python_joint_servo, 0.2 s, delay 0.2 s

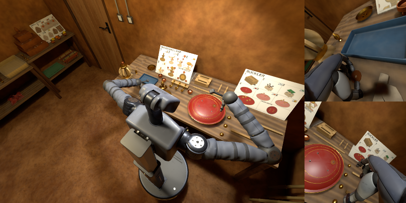R joints 85 64 -64 129 69 -91 60, 470 -241 312, 0 0 -100, 100 0 0, 61, tips 15 -5 124, 15 98 126, 6 44 75, -10 40 66, -21 39 59. L joints 56 79 -91 89 37 -46 91, 474 582 -4, 1 0 -100, -67 -75 -1, 18, tips 17 -23 107, 17 -68 108, 6 -43 67, -9 -40 60, -21 -39 54. Torso joints 671. Base. Camera -213 -275 1165, 41 44 -80, 60 -79 -12
right.servo_j([1.486, 1.124, -1.113, 2.248, 1.210, -1.592, 1.054])
right.gripper.move(0.061)
right.move_thumb(0.015, -0.005, 0.124)
right.move_index(0.015, 0.098, 0.126)
right.move_middle(0.006, 0.044, 0.075)
right.move_ring(-0.010, 0.040, 0.066)
right.move_little(-0.021, 0.039, 0.059)
left.servo_j([0.981, 1.381, -1.583, 1.547, 0.640, -0.796, 1.580])
left.gripper.move(0.018)
left.move_thumb(0.017, -0.023, 0.107)
left.move_index(0.017, -0.068, 0.108)
left.move_middle(0.006, -0.043, 0.067)
left.move_ring(-0.009, -0.040, 0.060)
left.move_little(-0.021, -0.039, 0.054)
torso.move(0.671)
base.move(0.000, 0.000, 0.000)

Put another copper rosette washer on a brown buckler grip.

right.move_thumb(0.015, -0.005, 0.125)
right.move_ring(-0.010, 0.040, 0.067)
right.move_little(-0.021, 0.039, 0.058)
left.servo_j([1.008, 1.417, -1.558, 1.595, 0.676, -0.837, 1.535])
left.gripper.move(0.015)
left.move_thumb(0.017, -0.024, 0.106)
left.move_index(0.017, -0.066, 0.106)
left.move_middle(0.006, -0.045, 0.066)
left.move_ring(-0.011, -0.042, 0.059)
left.move_little(-0.021, -0.041, 0.053)
